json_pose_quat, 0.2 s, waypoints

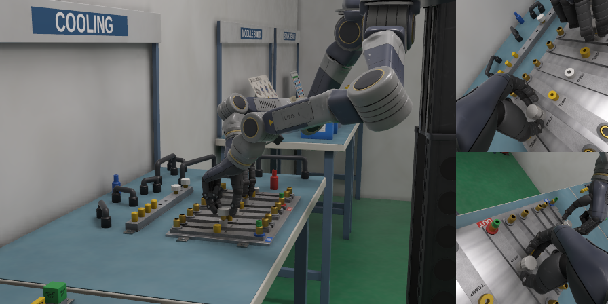R 396 -6 54, 0 0 -100, -20 98 0, 31, tips 15 24 124, 24 70 125, 6 70 125, -10 40 66, -22 39 60. L 442 195 55, 0 0 -100, -80 60 0, 31, tips 15 -24 124, 24 -70 125, 7 -69 125, -10 -41 66, -22 -39 60. Base. Camera 379 1584 440, 4 -98 -18, -100 -4 0
{"right": {"position": [0.396, -0.006, 0.054], "rotation": [0.000, 0.101, -0.995, 0.002], "gripper": 0.031, "thumb": [0.015, 0.024, 0.124], "index": [0.024, 0.070, 0.125], "middle": [0.006, 0.070, 0.125], "ring": [-0.010, 0.040, 0.066], "little": [-0.022, 0.039, 0.060]}, "left": {"position": [0.442, 0.195, 0.055], "rotation": [0.002, 0.448, -0.894, 0.001], "gripper": 0.031, "thumb": [0.015, -0.024, 0.124], "index": [0.024, -0.070, 0.125], "middle": [0.007, -0.069, 0.125], "ring": [-0.010, -0.041, 0.066], "little": [-0.022, -0.039, 0.060]}, "base": [0.000, 0.000, 0.000]}

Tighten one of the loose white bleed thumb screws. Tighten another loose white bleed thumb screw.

{"right": {"position": [0.396, -0.007, 0.055], "rotation": [0.001, 0.255, -0.967, 0.003], "gripper": 0.032, "little": [-0.021, 0.039, 0.060]}, "left": {"position": [0.444, 0.195, 0.055], "rotation": [-0.004, 0.586, -0.810, -0.001], "index": [0.024, -0.069, 0.126], "middle": [0.007, -0.070, 0.126], "ring": [-0.010, -0.041, 0.065]}}
